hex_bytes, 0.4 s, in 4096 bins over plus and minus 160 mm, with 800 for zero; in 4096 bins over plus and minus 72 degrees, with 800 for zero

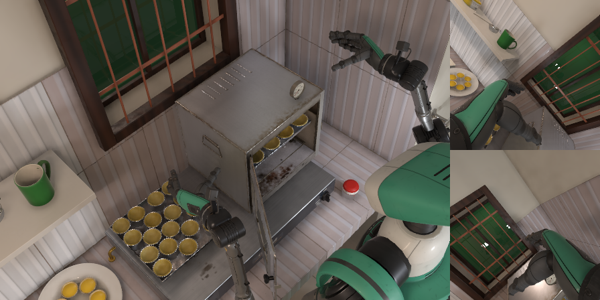R 236 922 1117, -98 18 10, 7 -18 98, 96, tips 15 -12 123, 21 106 124, 4 106 125, -13 107 122, -28 104 102. L -158 1036 798, 9 17 98, 99 -15 -6, 96, tips 15 12 123, 21 -106 124, 4 -106 125, -13 -107 122, -28 -104 102. Camera 2464, -6 76 64, 100 8 0

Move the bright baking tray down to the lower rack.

853A6F73D65C7D1603000800800800800800800800800800800800800800800800800800800800800800000800800800800800800800800800800800800800800800
